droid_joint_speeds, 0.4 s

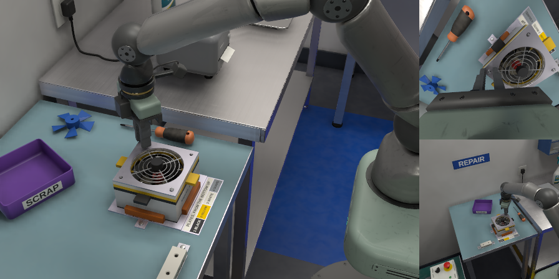R joints -32 33 -21 86 13 63 139, 582 168 896, 0 0 -100, -75 66 0, 16. Torso joints 398. Base. Camera 191 894 1586, 24 -72 -65, -95 -32 0

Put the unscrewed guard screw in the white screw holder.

[0.07, -0.01, 0.10, 0.00, -0.06, 0.00, -0.34, 1.00, 0.000, 0.000, 0.000, 0.000]
